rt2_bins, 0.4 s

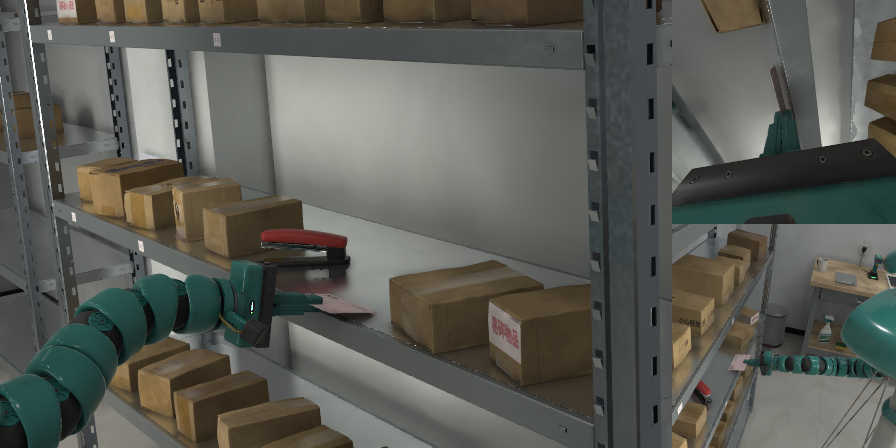R 534 324 17, 70 69 -22, -15 -15 -98, 0. Camera 935 -1113 469, -24 95 -22, 97 22 -8

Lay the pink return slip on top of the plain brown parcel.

0 133 128 155 125 132 125 255
